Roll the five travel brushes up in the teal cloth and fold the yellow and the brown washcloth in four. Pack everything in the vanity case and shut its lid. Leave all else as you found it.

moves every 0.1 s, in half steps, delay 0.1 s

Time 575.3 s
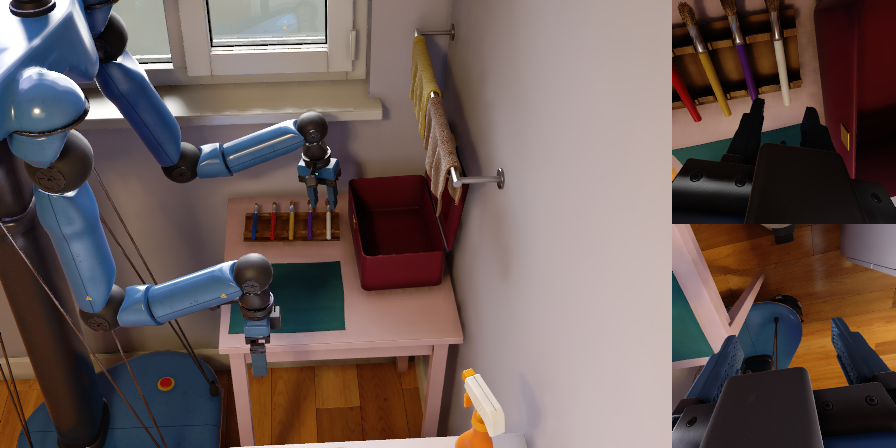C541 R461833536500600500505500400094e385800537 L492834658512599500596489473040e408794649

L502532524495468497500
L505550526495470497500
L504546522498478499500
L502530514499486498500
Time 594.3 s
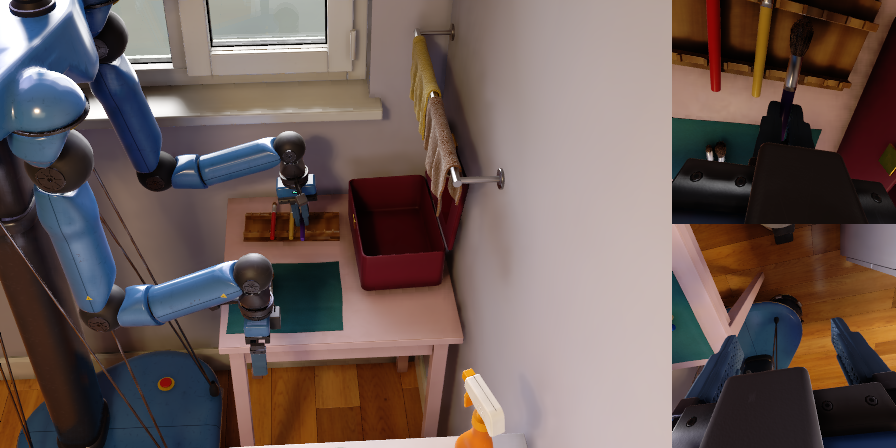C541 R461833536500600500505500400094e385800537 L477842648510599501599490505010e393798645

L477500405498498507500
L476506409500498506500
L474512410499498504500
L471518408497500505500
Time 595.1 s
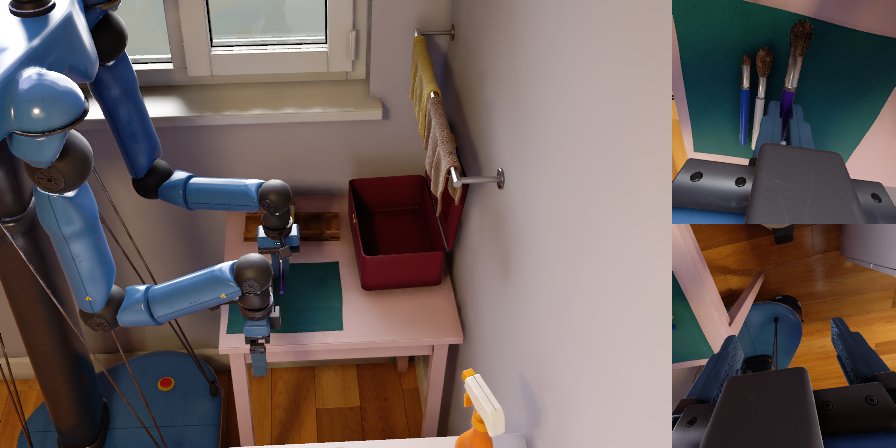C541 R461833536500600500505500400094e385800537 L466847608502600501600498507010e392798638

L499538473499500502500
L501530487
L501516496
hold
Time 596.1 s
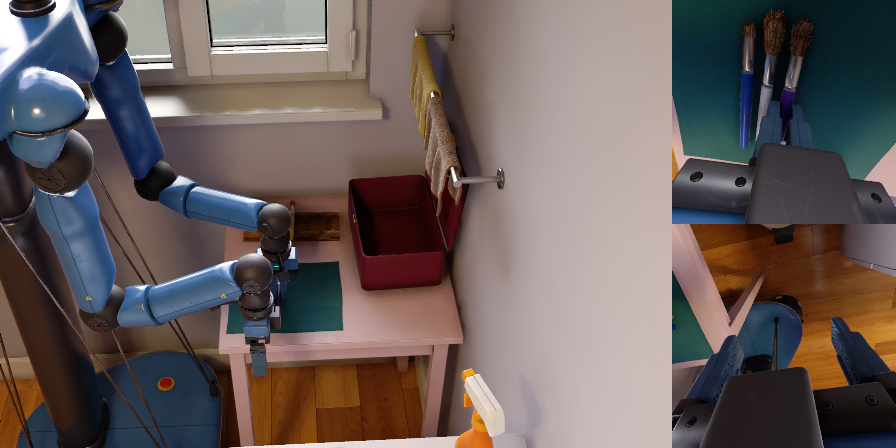C541 R461833536500600500505500400094e385800537 L465856601500600500600500506010e394798636

hold
hold
hold
hold
L494500502500500500505
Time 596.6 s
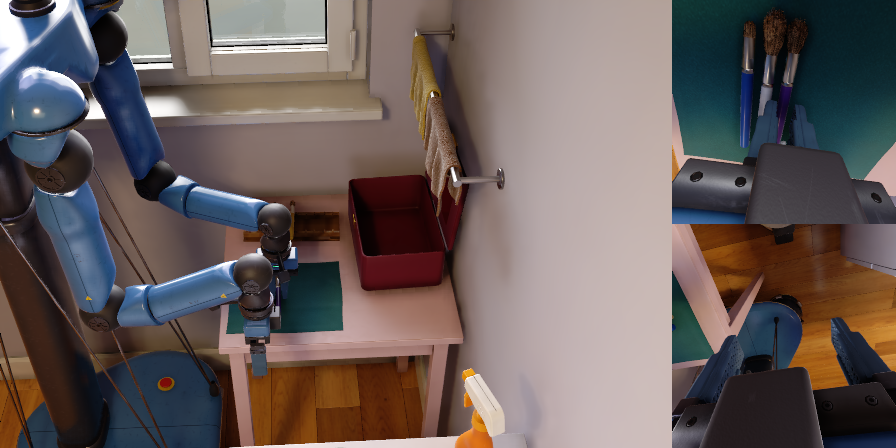C541 R461833536500600500505500400094e385800537 L465856601500600500600500506016e394798636

L491498505500500500521
L485498506
L482498509500500500538
L482500509
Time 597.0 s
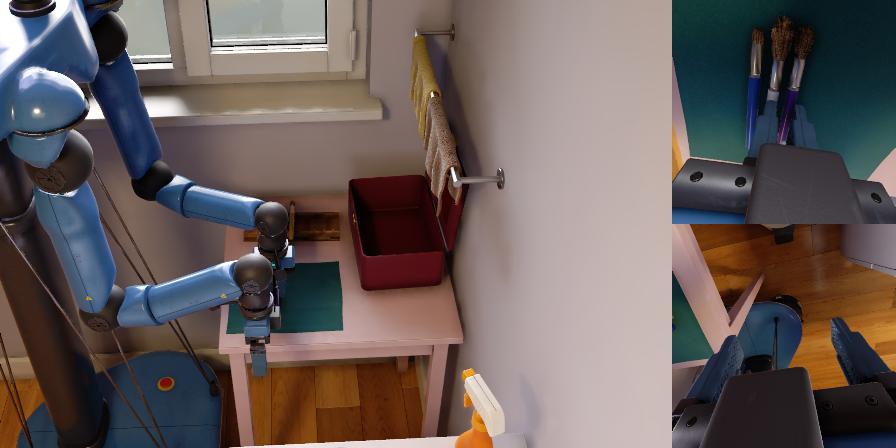C541 R461833536500600500505500400094e385800537 L463856602500600500600500506020e392798637

L487500506500502500539
L490502503
L494506502
L498512501
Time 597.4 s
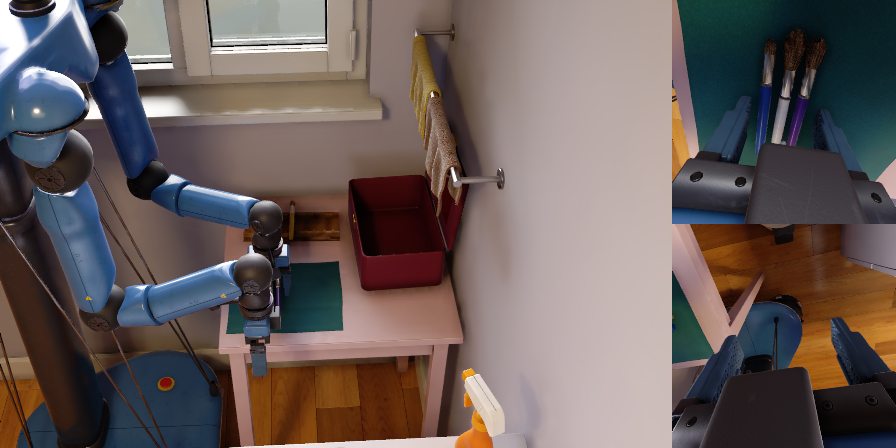C541 R461833536500600500505500400094e385800537 L460856603500600500600500506066e389799639

L500516500
L500510500
hold
L500500500
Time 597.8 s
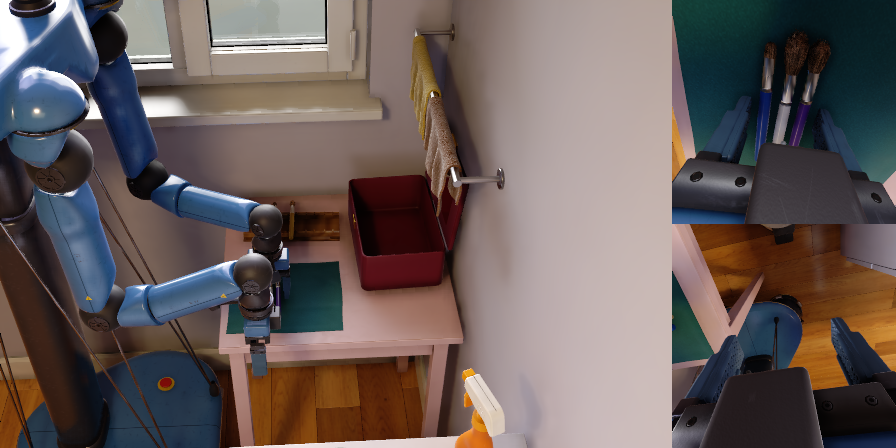C541 R461833536500600500505500400094e385800537 L460859603500600500600500506066e389799639

hold
L500500500500500500494
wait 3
L500498500499500498494
hold
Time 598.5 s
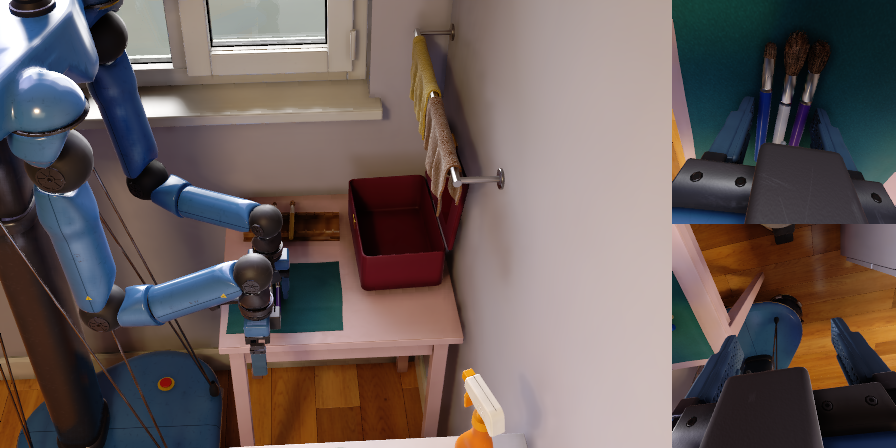C541 R461833536500600500505500400094e385800537 L460859603500600500600500506060e389799639

hold
L500500500500500500494
hold
L500500500500500500494
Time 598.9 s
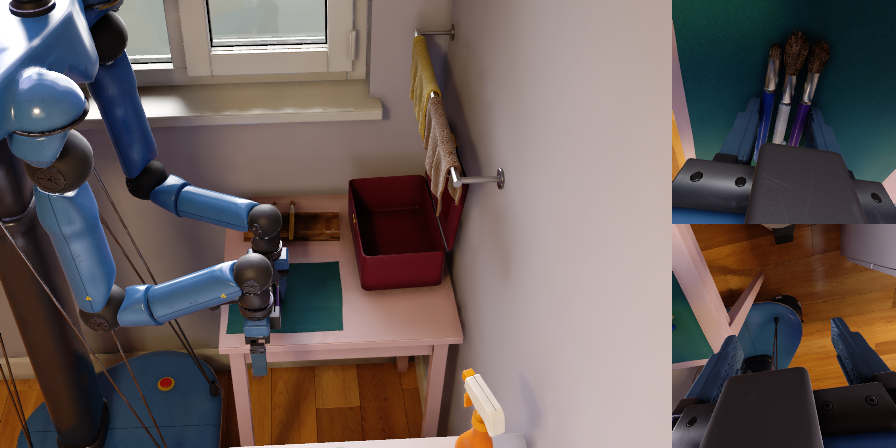C541 R461833536500600500505500400094e385800537 L460859603501600500600499506048e388799639

hold
L500500500500500500494
hold
hold
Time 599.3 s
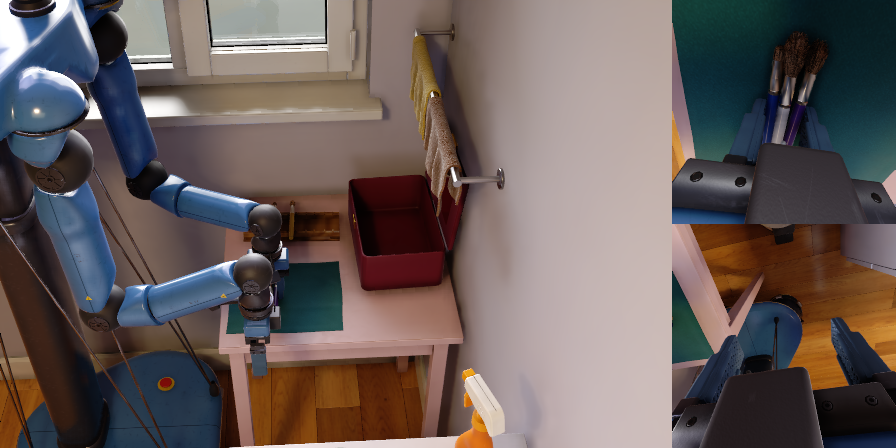C541 R461833536500600500505500400094e385800537 L460859603501600500600499506036e388799639

hold
hold
hold
hold
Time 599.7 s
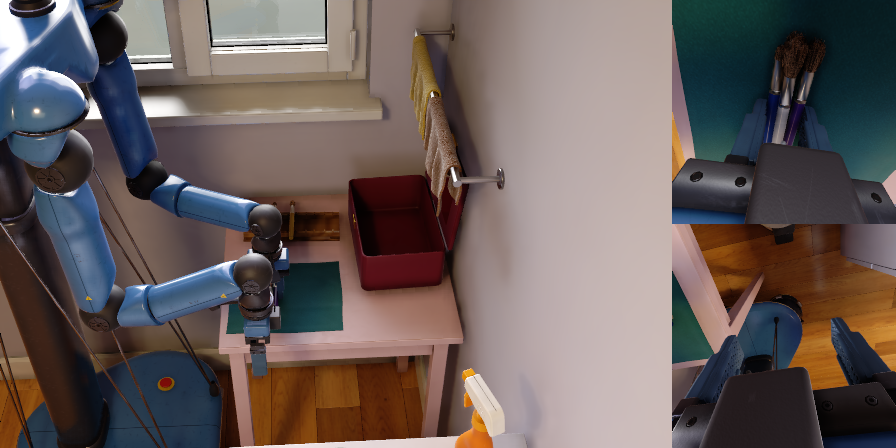C541 R461833536500600500505500400094e385800537 L460859603501600500600499506036e388799639

L500498500500500500505
hold
L500500500
hold
hold
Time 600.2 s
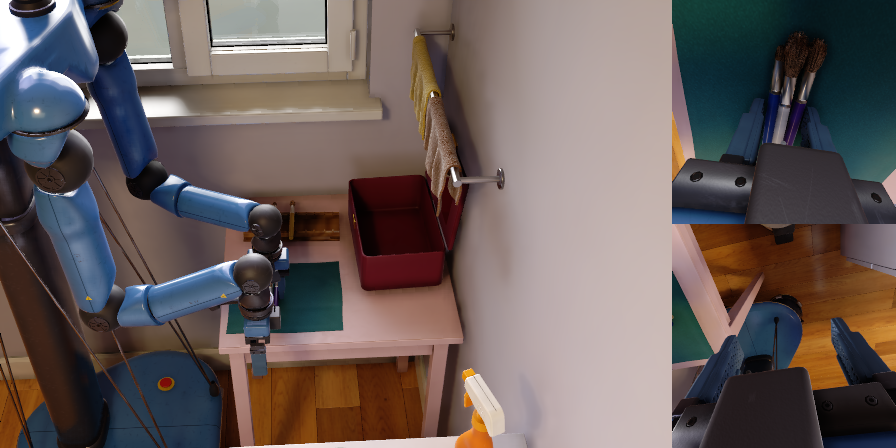C541 R461833536500600500505500400094e385800537 L460859603501600500600499506041e388799639

hold
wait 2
L498486501
L498470501
L501456504
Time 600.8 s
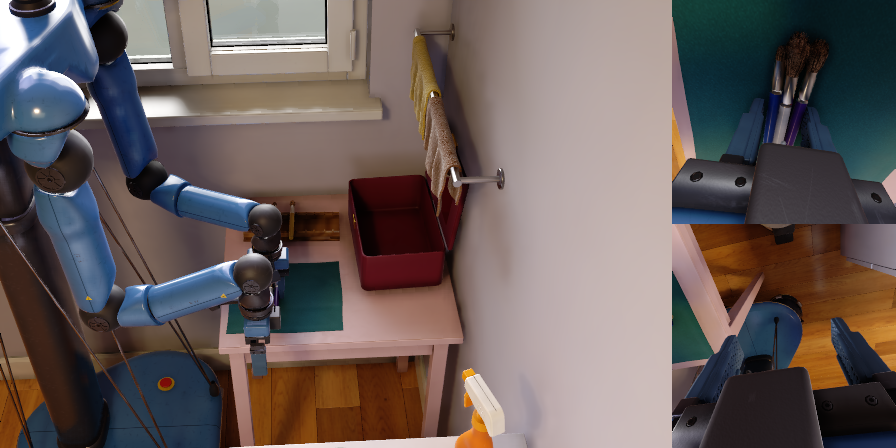C541 R461833536500600500505500400094e385800537 L460858603501600500600499506041e388799639

L503450512499500498497
L507454533500502494500
L509462558502502491500
L513468581502502491500
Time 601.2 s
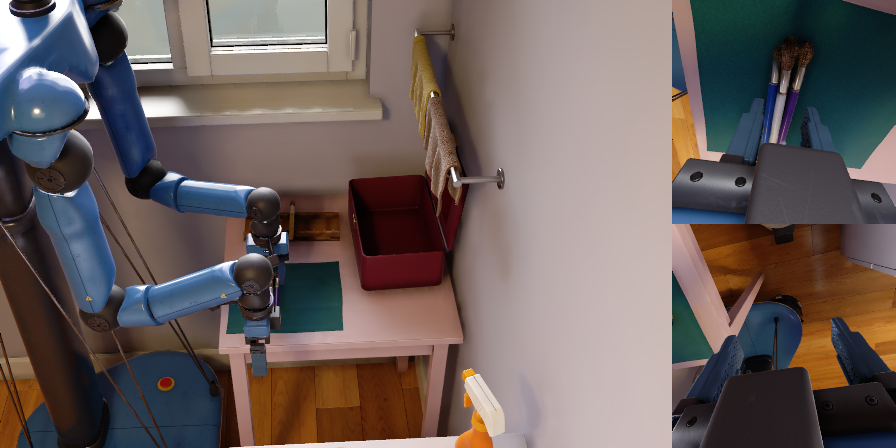C541 R461833535500600500505500400094e385800537 L461848607503600500600497505041e387799640

L517474595501504489495
L516482599501504489500
L514488600503504489500
L514496598
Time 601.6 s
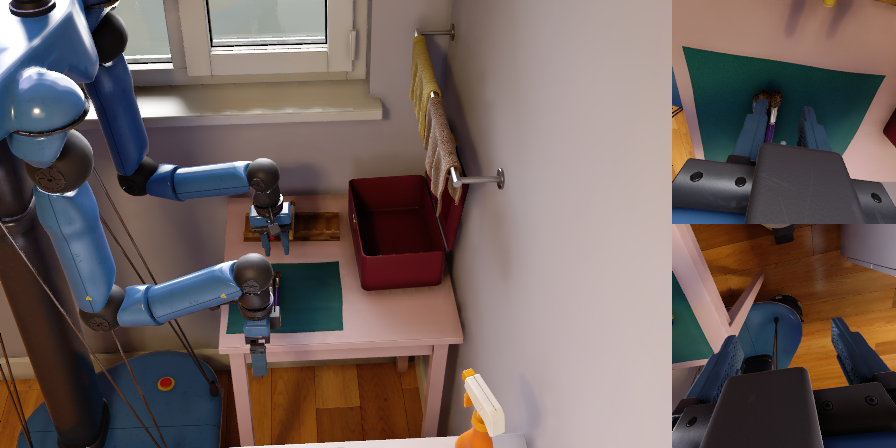C541 R461833536500600500505500400094e385800537 L464842626510599500599490503034e382800644

L511502596
L509508597
L509512597502500499497
L511516586
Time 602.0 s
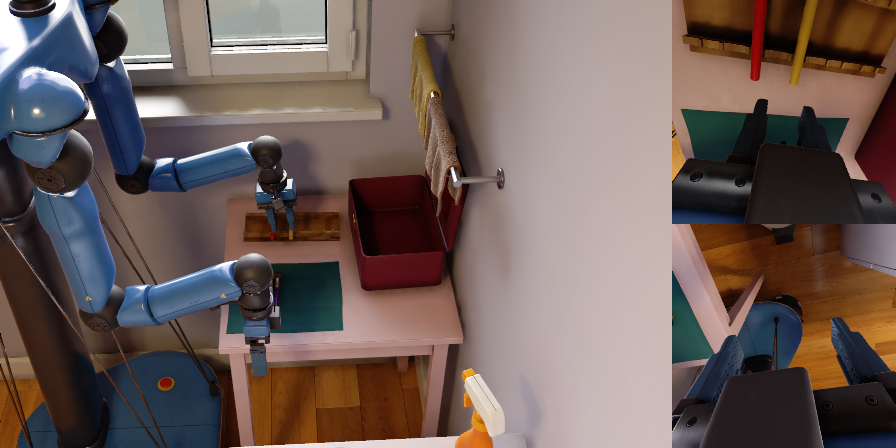C541 R461833536501600500505500400094e385800537 L466842648513599500599487501034e381800645

L511522572
L509534549
L507546527
L507544512
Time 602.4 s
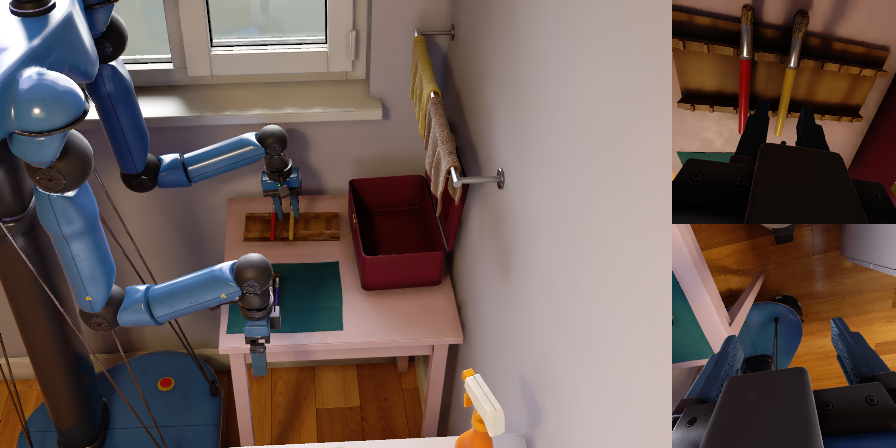C541 R461833536500600500505500400094e385800537 L468847663513599501599487501031e383799647

L505534505
L502518499
hold
hold
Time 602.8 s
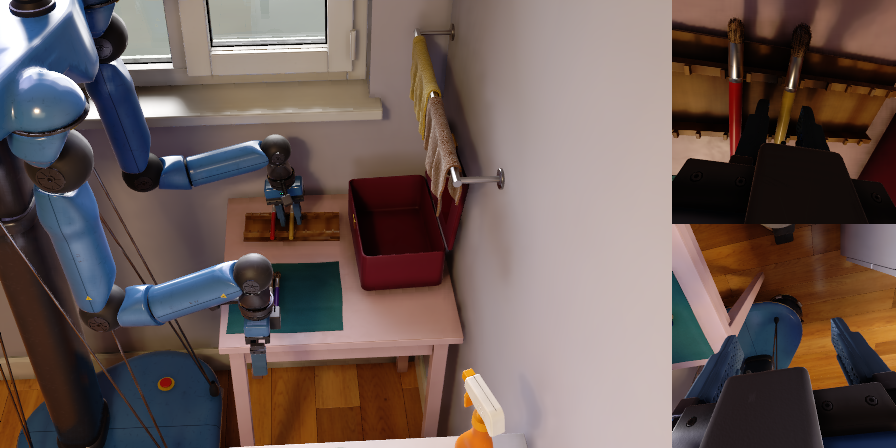C541 R461833536500600500505500400094e385800537 L470855665513599501599487501031e384799647

hold
L500500500499500498469
hold
hold
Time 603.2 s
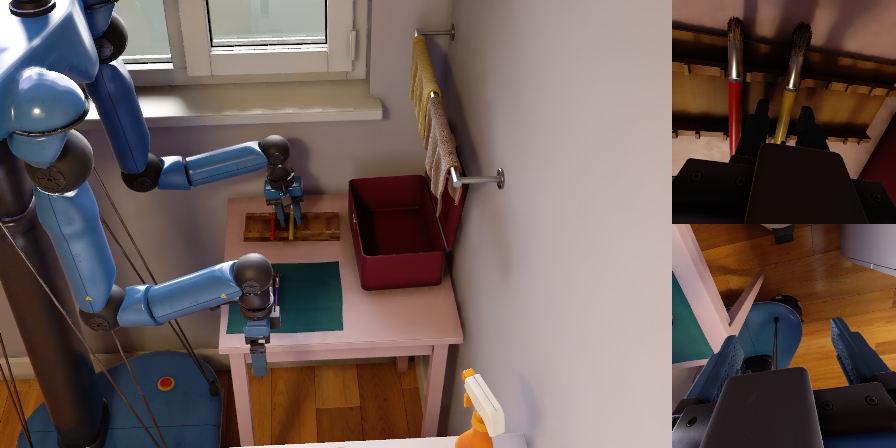C541 R461833536500600500505500400094e385800537 L470855665514599501599486501031e384799647

hold
hold
hold
hold
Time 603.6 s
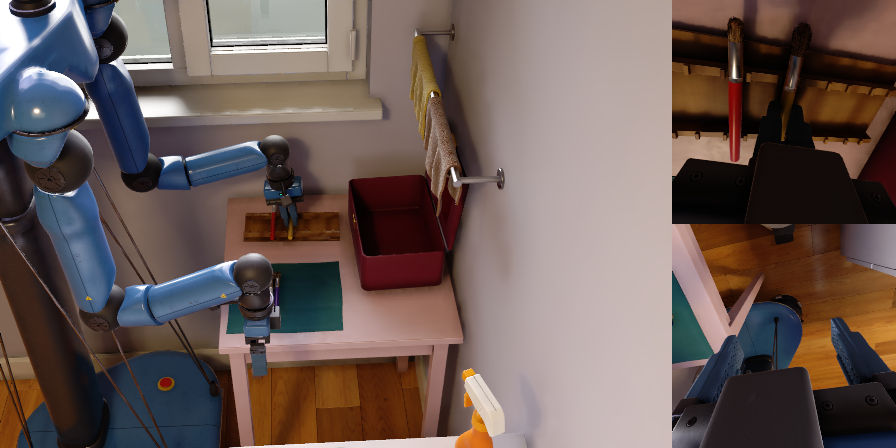C541 R461833536500600500505500400094e385800537 L470855665514599501599486501010e384799647

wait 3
L498484501
L498468499
L496454493499500502500
L494448485499500504500
